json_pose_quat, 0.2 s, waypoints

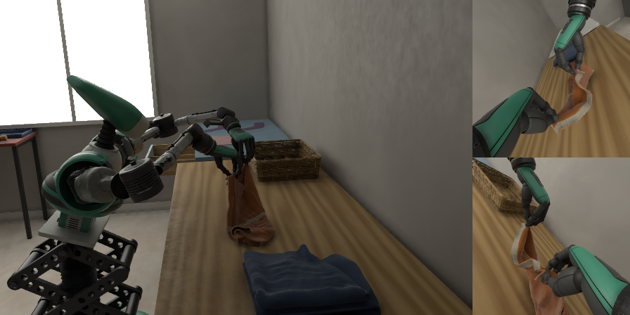R 560 -58 954, 20 10 -97, 89 40 23, 2, tips 19 44 121, 22 64 126, 4 59 125, -12 54 122, -27 57 109. L 620 102 962, 11 -19 -97, -41 88 -22, 0, tips 12 -49 123, 22 -48 125, 3 -53 127, -13 -47 122, -28 -49 109. Base. Camera 475 -1582 1393, 7 97 -24, 100 -8 -4
{"right": {"position": [0.560, -0.058, 0.954], "rotation": [0.059, 0.540, 0.834, 0.097], "gripper": 0.002, "thumb": [0.019, 0.044, 0.121], "index": [0.022, 0.064, 0.126], "middle": [0.004, 0.059, 0.125], "ring": [-0.012, 0.054, 0.122], "little": [-0.027, 0.057, 0.109]}, "left": {"position": [0.620, 0.102, 0.962], "rotation": [0.034, -0.215, 0.970, -0.108], "gripper": 0.000, "thumb": [0.012, -0.049, 0.123], "index": [0.022, -0.048, 0.125], "middle": [0.003, -0.053, 0.127], "ring": [-0.013, -0.047, 0.122], "little": [-0.028, -0.049, 0.109]}, "base": [0.000, 0.000, 0.000]}

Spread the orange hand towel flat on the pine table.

{"right": {"position": [0.573, -0.068, 0.977], "rotation": [0.068, 0.498, 0.857, 0.118], "gripper": 0.000, "thumb": [0.019, 0.068, 0.109], "index": [0.020, 0.042, 0.118], "middle": [0.004, 0.050, 0.121]}, "left": {"position": [0.617, 0.104, 0.985], "rotation": [0.040, -0.257, 0.957, -0.129], "thumb": [0.019, -0.077, 0.107], "index": [0.019, -0.031, 0.116], "middle": [0.005, -0.041, 0.120]}}
